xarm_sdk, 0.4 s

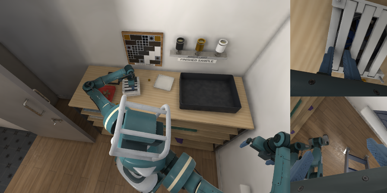R 362 -441 283, 0 0 -100, 0 -100 0, 110. L 363 438 94, 0 0 -100, 70 71 0, 20. Base. Camera -67 -175 1055, 37 41 -84, 66 -75 -7
right.set_servo_cartesian([361.9, -441.1, 283.0, 180.0, 0.0, -0.1])
right.set_gripper_position(850)
left.set_servo_cartesian([363.3, 437.7, 94.0, 180.0, -0.3, 135.5])
left.set_gripper_position(153)
base.move(0.0, 0.0, 0.0)

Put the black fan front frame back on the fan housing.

right.set_servo_cartesian([361.4, -441.2, 283.1, 180.0, 0.0, -0.1])
left.set_servo_cartesian([374.6, 503.2, 114.0, 179.9, -0.3, 157.4])
base.move(-0.1, 0.2, 0.0)
